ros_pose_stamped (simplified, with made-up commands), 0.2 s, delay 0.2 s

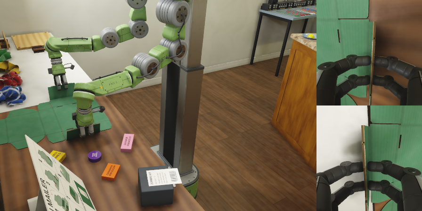R 525 -213 42, 0 35 -94, 0 94 35, 0, tips 19 -11 128, 18 4 129, -18 4 129, -18 -11 129. L 525 216 42, 0 -36 -93, 0 93 -36, 0, tips 19 10 128, 18 -4 130, -18 -4 129, -18 10 129. Base. Camera 755 1310 800, -42 -76 -50, -88 47 3
right_pose: {position: {x: 0.5253, y: -0.2129, z: 0.0423}, orientation: {x: -0.001, y: 0.984, z: 0.179, w: 0.002}}
right_gripper: {position: 0.0000}
right_thumb: {thumb_x: 0.0188, thumb_y: -0.0107, thumb_z: 0.1280}
right_index: {index_x: 0.0184, index_y: 0.0038, index_z: 0.1290}
right_middle: {middle_x: -0.0184, middle_y: 0.0035, middle_z: 0.1291}
right_ring: {ring_x: -0.0184, ring_y: -0.0112, ring_z: 0.1288}
left_pose: {position: {x: 0.5250, y: 0.2162, z: 0.0423}, orientation: {x: -0.002, y: 0.983, z: -0.183, w: 0.001}}
left_gripper: {position: 0.0000}
left_thumb: {thumb_x: 0.0186, thumb_y: 0.0103, thumb_z: 0.1277}
left_index: {index_x: 0.0184, index_y: -0.0040, index_z: 0.1298}
left_middle: {middle_x: -0.0184, middle_y: -0.0044, middle_z: 0.1287}
left_ring: {ring_x: -0.0184, ring_y: 0.0104, ring_z: 0.1288}
base: {forward: 0.0000, left: 0.0000, turn_left: 0.000}

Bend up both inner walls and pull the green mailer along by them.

right_pose: {position: {x: 0.5262, y: -0.2082, z: 0.0428}, orientation: {x: -0.005, y: 0.988, z: 0.155, w: 0.001}}
right_thumb: {thumb_x: 0.0185, thumb_y: -0.0003, thumb_z: 0.1219}
right_index: {index_x: 0.0184, index_y: -0.0159, index_z: 0.1129}
right_middle: {middle_x: -0.0184, middle_y: -0.0153, middle_z: 0.1136}
right_ring: {ring_x: -0.0184, ring_y: 0.0088, ring_z: 0.1154}
left_pose: {position: {x: 0.5256, y: 0.2106, z: 0.0425}, orientation: {x: 0.002, y: 0.987, z: -0.161, w: 0.002}}
left_thumb: {thumb_x: 0.0185, thumb_y: 0.0003, thumb_z: 0.1227}
left_index: {index_x: 0.0184, index_y: 0.0169, index_z: 0.1123}
left_middle: {middle_x: -0.0184, middle_y: 0.0149, middle_z: 0.1133}
left_ring: {ring_x: -0.0184, ring_y: -0.0096, ring_z: 0.1151}
base: {forward: 0.0000, left: 0.0001, turn_left: 0.000}
